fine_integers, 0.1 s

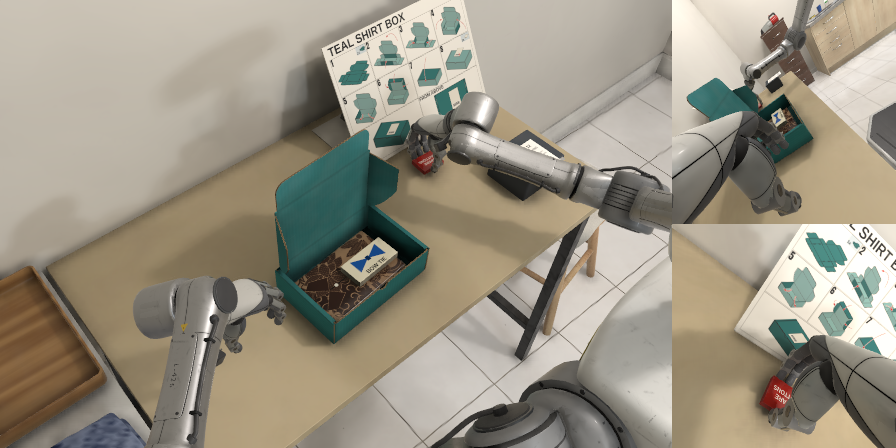R 752 -326 27, 0 0 -100, 100 -6 0, 41, tips 13 19 134, 25 75 135, 7 76 135, -11 75 132. L 560 269 138, 1 -10 -99, -10 99 -10, 65, tips 12 -10 134, 25 -92 136, 6 -92 135, -12 -93 131. Base. Camera 12 555 1148, 49 -41 -77, -63 -77 1
75186,-32618,2750,22826,21529,15,4070,1331,1861,13420,2516,7509,13530,659,7593,13511,-1120,7482,13158,55994,26885,13793,-1528,31317,-1619,6536,1195,-1006,13388,2476,-9162,13550,630,-9162,13525,-1159,-9272,13127,0,0,0

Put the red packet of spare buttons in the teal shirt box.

75032,-32582,6719,22828,21532,9,2607,1403,2784,13312,2470,6976,13426,651,7327,13430,-1121,7229,13073,55977,26896,13801,-1529,31316,-1615,6545,1179,-1005,13386,2556,-9217,13550,630,-9177,13528,-1160,-9256,13126,-4,4,1
